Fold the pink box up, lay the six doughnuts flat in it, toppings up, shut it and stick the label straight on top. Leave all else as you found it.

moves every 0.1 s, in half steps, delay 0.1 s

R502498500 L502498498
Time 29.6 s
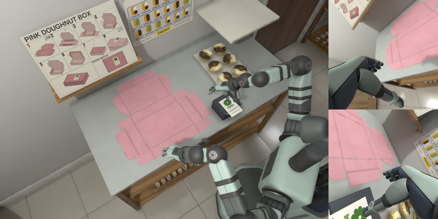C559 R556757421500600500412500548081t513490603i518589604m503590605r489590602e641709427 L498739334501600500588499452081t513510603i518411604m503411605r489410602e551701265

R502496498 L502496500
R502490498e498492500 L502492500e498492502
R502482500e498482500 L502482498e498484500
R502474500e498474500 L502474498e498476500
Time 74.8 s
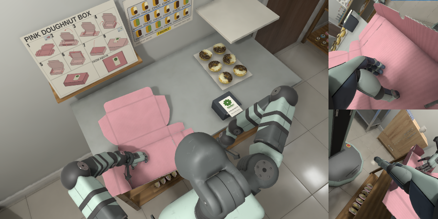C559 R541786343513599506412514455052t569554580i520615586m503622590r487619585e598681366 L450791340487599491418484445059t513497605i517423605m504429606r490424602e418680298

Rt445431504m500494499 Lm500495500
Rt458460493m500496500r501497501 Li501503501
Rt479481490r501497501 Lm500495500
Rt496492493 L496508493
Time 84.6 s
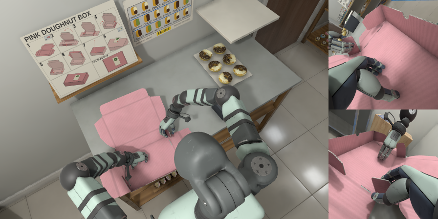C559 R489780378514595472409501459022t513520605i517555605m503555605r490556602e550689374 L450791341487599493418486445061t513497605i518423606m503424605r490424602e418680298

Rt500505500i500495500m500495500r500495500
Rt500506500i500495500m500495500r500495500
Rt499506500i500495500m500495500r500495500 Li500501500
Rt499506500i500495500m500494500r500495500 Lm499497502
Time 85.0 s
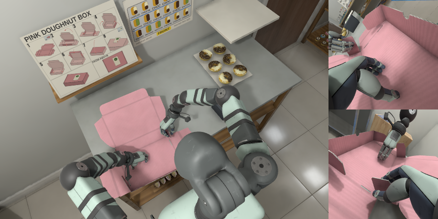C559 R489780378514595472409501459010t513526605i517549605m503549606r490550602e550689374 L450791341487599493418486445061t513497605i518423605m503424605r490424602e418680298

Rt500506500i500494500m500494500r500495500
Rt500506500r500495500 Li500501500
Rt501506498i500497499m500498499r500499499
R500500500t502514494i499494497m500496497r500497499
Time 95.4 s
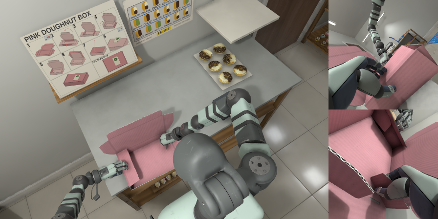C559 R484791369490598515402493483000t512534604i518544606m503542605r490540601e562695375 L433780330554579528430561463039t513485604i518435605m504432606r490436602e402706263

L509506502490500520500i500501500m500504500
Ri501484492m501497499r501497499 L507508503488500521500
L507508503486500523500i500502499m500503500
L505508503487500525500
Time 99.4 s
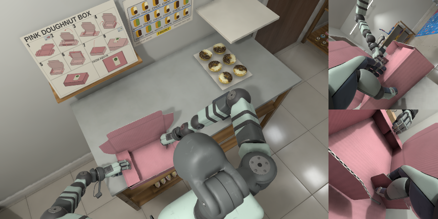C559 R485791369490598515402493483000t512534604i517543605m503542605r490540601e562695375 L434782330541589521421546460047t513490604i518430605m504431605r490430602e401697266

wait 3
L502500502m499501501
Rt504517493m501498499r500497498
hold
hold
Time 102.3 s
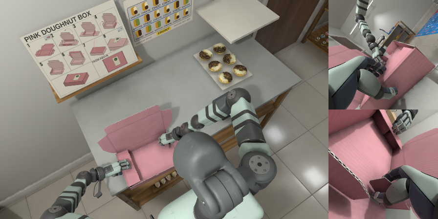C559 R484791369490598515402493483026t512520604i517559605m504558605r489555602e562695375 L434782330541589521421546459048t513490604i518430605m504430606r490430602e401697266

Rm500508500
Rt500495500 Lm499501499
Rt500500501
Rt500502501
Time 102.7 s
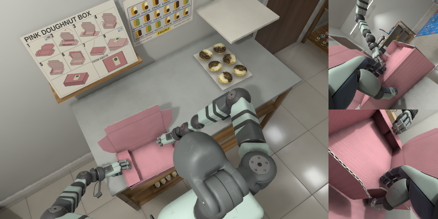C559 R484791369490598515402493483048t512507604i518568605m504568605r489568602e562695375 L434782330541589521421546459048t513490604i518430605m503430605r490430602e401697266

R502488500t501503501
R504466499 Lm500501500
R506446499500498498500
R505436495t500501500
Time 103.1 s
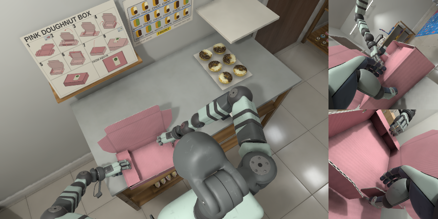C559 R485786369491598515402493483045t513510605i518568605m504568605r489568602e563692375 L434782330541589521421546459047t513490604i518430605m503430605r490430602e401697266

R514442487498494498500 Lm501501500
R529460472493488495500
R540476459488482490500e522480497
R546482454485478489500
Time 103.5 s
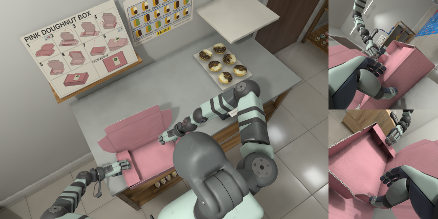C559 R489776365493599511403496476045t513511605i518568605m504568605r489568602e568682375 L434782330541589521421546459047t513490604i518430605m504431605r490430602e401697266

R547486453488478490500
R542492458490482492500
R532506467491486494500
R517526482
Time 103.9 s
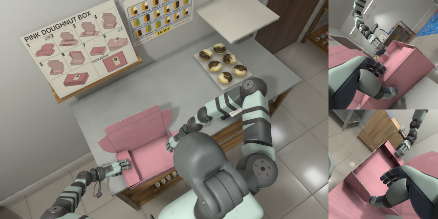C559 R499774355499600501407499462045t513511605i518568605m504568605r489568602e573679375 L434782330541589521421546459047t513490604i518430605m504431605r490430602e401697266

R505540495
R500544500 Lm500501501
R500542500
R502542498
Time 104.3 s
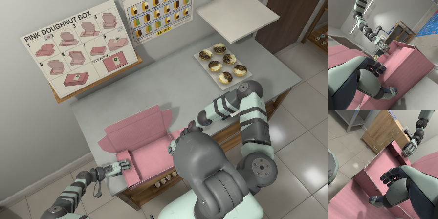C559 R500782354500600500408500461045t513511605i518568605m504568605r489568602e571683375 L434782330541589521421546459047t513490604i518430605m504430605r490430602e401697266

R502534498
R502518500 Lm499501500
R502504500
hold
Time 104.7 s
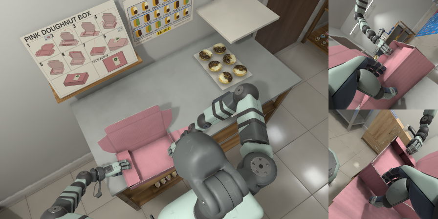C559 R500788354500600500408500461045t513511605i518568605m504568605r489568602e568688375 L434782330541589521421546459047t513490604i518430605m503430606r490430602e401697266

Lm500501499
hold
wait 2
Rt500501499i500498500m500499500r500499500
Rt500504499i500495500m500495500r500495500
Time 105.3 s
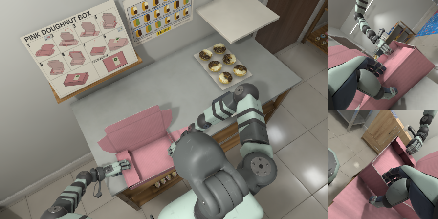C559 R500788354500600500408500461045t513511605i518568605m504568605r489568602e568688375 L434782330541589521421546459047t513490604i518430605m503431605r490430602e401697266

Rt500505500
Ri500495500m500495500r500495500
Rt499504500i500496500m500495500r500495500
Rt499504500i500496500m500495500r500495500
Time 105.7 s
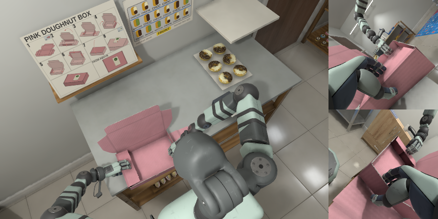C559 R500788354500600500408500461034t513515605i518562605m504562605r490563602e568688375 L434782330541589521421546459047t513490604i518430605m503431605r490430602e401697266

Rt500504500i500496500m500495500r500495500
Rt500504500i500497500m500495500r500495500
Rt500504500i500496500m500495500r500495500 Lm500501501
Rt500504500m500495500r500495500
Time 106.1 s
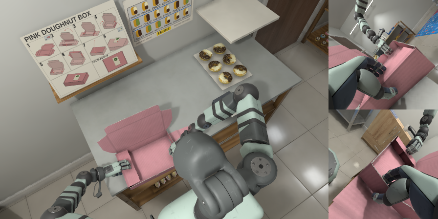C559 R500788354500600500408500461024t513520604i518557605m504556605r490556602e568688375 L434782330541589521421546459047t513490604i518430605m503431605r490430602e401697266

Rt500504500i500496500m500495500r500495500
Rt500505500i500497500m500495500r500494500
Rt500505500i500496500m500495500r500494500
Rt500505500i500496500m500495500r500494500
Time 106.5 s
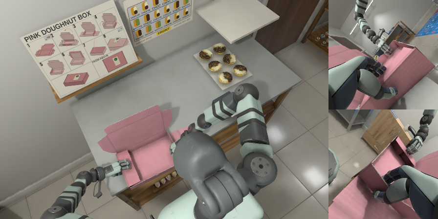C559 R500788354500600500408500461014t513525605i518553605m504550605r489550602e568688375 L434782330541589521421546459047t513490604i518430605m503430606r490430602e401697266

Rt500505500i500496500m500495500r500494500 Lm500502499
Rt500505500i500496500m499495500r500495500
Rt500505500i500496500m499496500
Rt500505500i500496500m500497500
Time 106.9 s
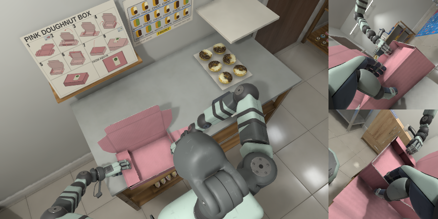C559 R500788354500600500408500461003t513530605i518548605m503544606r489543603e568688375 L434782330541589521421546459047t513490604i518430605m503431605r490430602e401697266

Rt500500499i500496500 Lm500501500
Rt500500499i500496500m500499499
Rt500508497i500498499m500497498r500498499
Rt501516496i500496498m500496498r500497499
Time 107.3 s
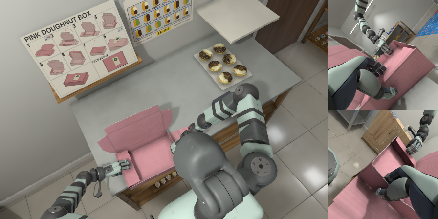C559 R500788354500600500408500461000t513530605i518544605m503543605r489542603e568688375 L434782330541589521421546459047t513490604i518430605m503431605r490430602e401697266

Rt502521493i499494497m501495498
R500502500t502519493r501496498 Lm501500500
R500506500i499493497m501493497
R500506500
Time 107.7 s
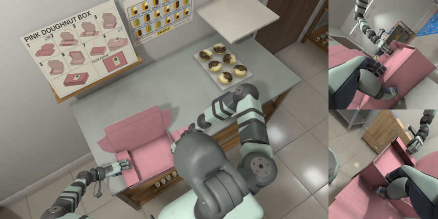C559 R500789354500600500408500460000t513534605i517544605m504543606r489542603e568688375 L434782330541589521421546459047t513490604i518430605m504431605r490430602e401697266

R500506500
Lm500500501
R502502498 Lm499500501
hold
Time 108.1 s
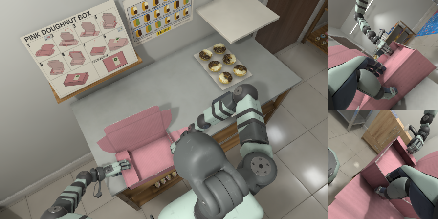C559 R500790354500600500408500460000t513534605i517543605m504543606r489542602e567689375 L434782330541589521421546459047t513490604i518430605m504431605r490430602e401697266

Lm499500500
Lt500498500i500501500m500501500r500501500
L500496498502500498500t500495500i500505500r500505500
L500494498503500493500
L500494498t500498500i500501500m500502499r500505500
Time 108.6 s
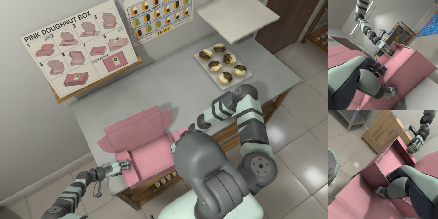C559 R500790354500600500408499460000t513534605i517543605m504543606r489542602e567689375 L434781330542588522422547460044t513488604i518433605m503431606r490433602e401697266

L502498500500500500500t500494500i500502500m500503499
L506502501494500511500t500493499i500503499m500504499r500503500
L509510502488500523500
L507512503485500528500t501494499i500504500m500504500r500503500
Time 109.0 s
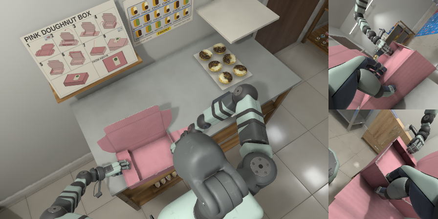C559 R499790354500600500408500460000t513534605i517543605m504543606r489542602e567689375 L434782330538590520420543459038t512484604i518435605m503433605r490437602e401697266

L506512501484500530500m500504500
L504508499490500520500i500503500r500503500
Lt500496500i500503500m500503500
Lr500502500
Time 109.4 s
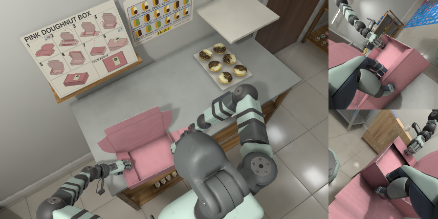C559 R500790354500600500408499460000t513534605i517543605m504543606r489542602e567689375 L434784330522597512414525456032t513482604i518438605m503436605r490440602e402688272

Lt500495500r500502500
Li500503500m500503500r500503500
Lr500501500
Lt500497500i500502500
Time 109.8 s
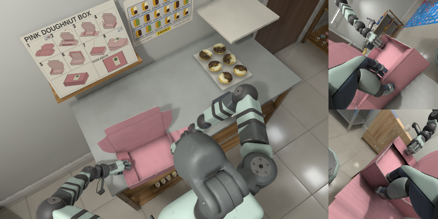C559 R500790354500600500408500460000t513534605i517543605m504543606r489542602e567689375 L434784330522597512414525456030t513481604i518439605m503438605r490441602e402688272

Lt500498500i500501500m500501500r500501500
L504504499495500507500t500495499i500503499m500502499
L506510501488500521500
L506514501483500528500t501493499i500504499m500503499r500502499
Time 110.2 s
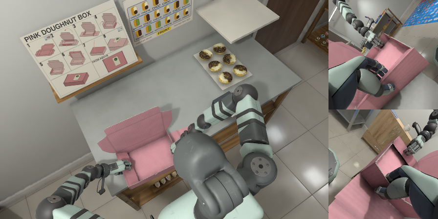C559 R500790354500600500408500460000t513534605i517543604m504543606r489542602e567689375 L434784330517598509413520455029t513480604i518440605m503439605r490441602e402687273

L504514499484500530500i500502500m500502500
Rt501517493i500494497m500493495r501496498 L502514498485500528500t501493499i500502500m500502500
L502514498488500523500t501493499i500502500m500502500
L500514498492500518500t500492499i500504500m500503500
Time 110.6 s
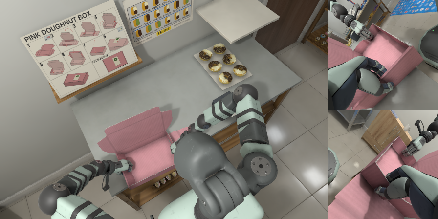C559 R500790354500600500408499460000t513534605i517543604m504542605r489542602e567689375 L433787330496600498411496454023t513477604i518442605m503441604r490443602e406681281

L498512498492500512500t500492498i500505499m500503500r500501500
L497508496495498507500t500491498i500506499m500504500
L497506496t501491498i500506499m500504500
L497506495500500500500t501490497m500504499
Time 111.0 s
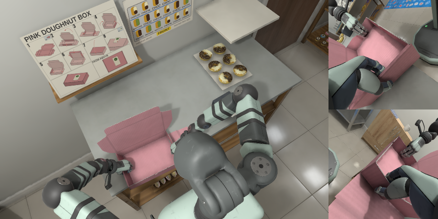C559 R500790354500600500408499460000t513534605i517544604m503543605r490542602e567689375 L433789330488599494412486454016t513473603i518445604m503444605r490444602e408679285

Lt501489496i499507498m500505498
Lt501488496i499508498m500506498r500501500
L497506496t501487496
Lt501486496i500509498
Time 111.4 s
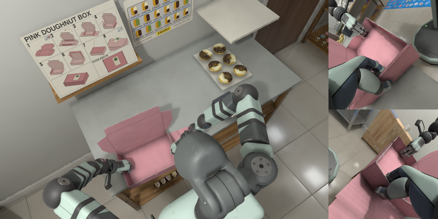C559 R500790354500600500408499460000t513534605i517544604m503543605r490542602e567689375 L433789330488599494412487455015t513473603i517446605m503444605r490444602e408679285

Lt501485495m500507498r500501500
hold
Lt502483494i500510497r500502500
Lt502482493i500511496m501507497
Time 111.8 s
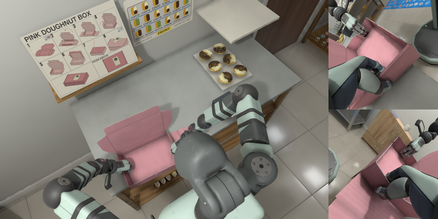C559 R500790354500600500408499460000t513534605i517544604m503543605r490542602e567689375 L433789330488599494412487455015t513473603i518446605m503444605r490445602e408679285

hold
L497506496t502479492i499512496m500509497r500503499
Ri500494498m500493497 Lt502478491i499512496
hold
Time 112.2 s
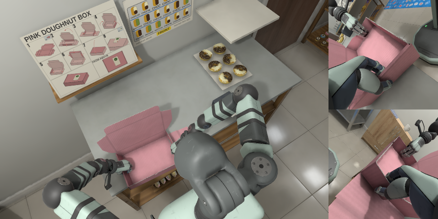C559 R500790354500600500408499460000t513534605i517544604m503543605r490542602e567689375 L432789330488599494412487455013t513472603i518447604m503446604r490446601e408679285

Lt503476490i499513496m501509497
Rm502494497 Lt503475489
Lt503474488i499515495m501510496
Lt503473487m500510496r500502500
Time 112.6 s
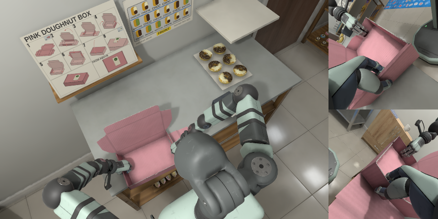C559 R500790354500600500408499460000t513534605i518544605m503543606r490542602e567689375 L432789330488599494412486455010t513471603i517448604m504447604r490447601e408679285

Lt503473487i500515494m500510496r500503500
hold
Lt504476487i500514494m500507497r500503499
Lt504475487m500508497r500503499
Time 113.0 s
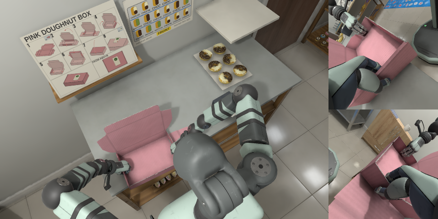C559 R500790354500600500408500460000t513533605i518543604m504543606r490542602e567689375 L431789329488599494412486455001t512466602i516453603m504452603r490450601e408679285

L504506501t504474486i500515494
L504516501t505472484i501516493m501509496
L504524501
L502530500t505470482m500507498r500502500
L502530500
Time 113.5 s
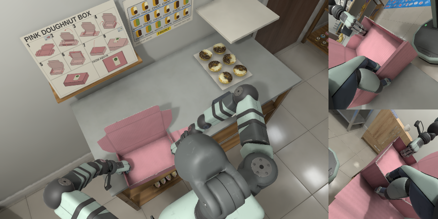C559 R500790354500600500408500460000t513534605i518543605m504543606r490542602e567689375 L432790329488599494412486455000t513467603i516455603m504454602r490452600e408680285

hold
L502520498
Lr500502500
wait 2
L500500500500500500500r500503499
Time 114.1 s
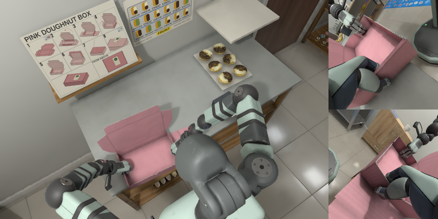C559 R500790354500600500408499460000t513534605i518543605m504543606r490542602e567689375 L432792330488599494412486455000t512468603i516456602m503454603r490453601e408682286

hold
hold
hold
L502498498500500500500
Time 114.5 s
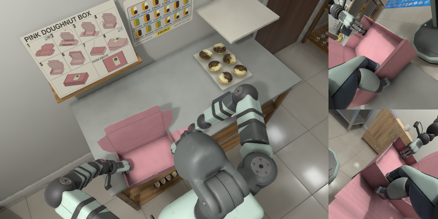C559 R500790354500600500408500460000t513534605i518544605m504543606r490542602e567689375 L432791330487599494412486455001t512468603i516455603m503454603r489453601e408681286

hold
hold
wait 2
Rt500509497i500498499m500496498r500498499 Lt502483493i500508497m500503498r501502499
Rt500501500i500499500m500499500r500499500 Lt501500500i500501500m500501500r500501500
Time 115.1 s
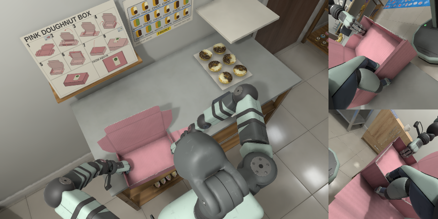C559 R500790354500600500408500460000t513534605i518543605m504543606r490542602e567689375 L432791330488599494412486455001t512467603i516455603m503453603r489453601e408681285

Rt500499500i500501500m500501500r500501500 Lt500501500i500499500m500499500r500499500
hold
Rt500500499i500501500m500501500r500502500 Lt500499499i500499500m500499500r500498500
Rt500499500i500502500m500502500 Lt500500499i500499500m500498500r500498500
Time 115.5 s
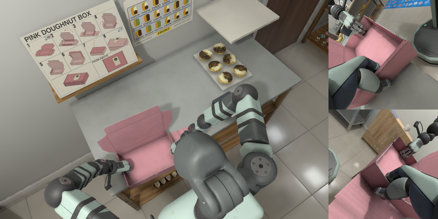C559 R500790354500600500408500460000t513531605i518545605m503544606r489543602e567689375 L432791330488599494412486455005t512470603i516453603m503452604r489452601e408681285

Rt500495500i500505500m500506500r500505500 Lt500504499i500495500m500494500r500495500
Rt500492499i500509500m500510499r501507499 Lt500511501i500487501m500490501r500491500
Rt500490500i500512501m500512500r500510500 Lt500512501i501486501m500490501r500490501
Rt500490500i500512501m500512500r500512500 Lt500508501i501491501
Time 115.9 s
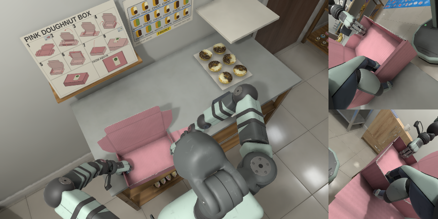C559 R500790354500600500408500461013t513526604i518552605m503551605r490549602e567689375 L432791330487599494412486455020t512477603i516444604m503444604r489445602e408681285

Rt500489500i500512500m500511500r500514500 Li501498501m500497501r500496500
Rt500489500i500512500m500511500
Rt500489500i500512500m500511500r500512500
Rt500489500i500511500m500511500r500513500
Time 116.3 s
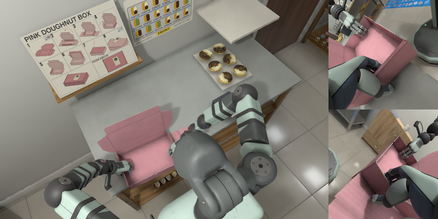C559 R500790354500600500408500461045t513511605i518569606m503568605r490565602e567689375 L432791330487599494412486455030t512482604i517439605m503440605r489439602e408681285

Rt500488500i500511500m500511500r500514500
Rt500488500i500511500m500511500r500512500 Lt501500501
Rt500488500i500511500m500511500r500511500
Rt500489498i500510498m500511499r500510500
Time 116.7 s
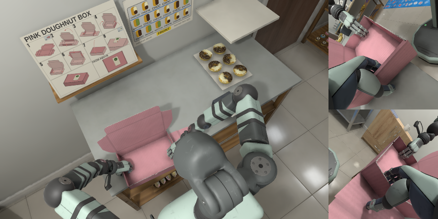C559 R500790354500600500408500461074t513496605i518585606m503582606r490582602e568689375 L432791330487599494412486455031t513483605i517439605m503440605r489439602e408681285

Rt500490497i499509496m500511498r500511498
Rt500489495i500510494m500511496r500511496
Rt498489495i500510494m500511495r500510495
Rt500489493i500513492m500511493r500511493
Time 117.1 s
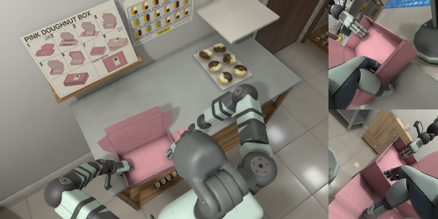C559 R500790354500600500408500461081t513485601i518592603m503594603r490594600e567689375 L432791330487599494412486455030t513482605i517439605m503440605r489439602e408681285

Rt499489493i500514490m500511493r500510493
Rt500490492i500514489m500511492r500508494
Rt501493494i500510491m500508493r500508493
Rt501496496i500505494m500504496r500506495
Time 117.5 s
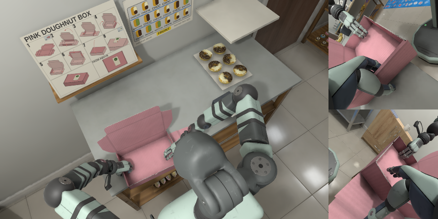C559 R500790354500600500408500461081t512471592i517606595m503608594r490606592e567689375 L432791330488599494412486455030t513482605i517439605m503440605r489439602e408681285

Ri500502496
Rt500499499
R503478495 L500486500
R504440489t500500499 L498460502
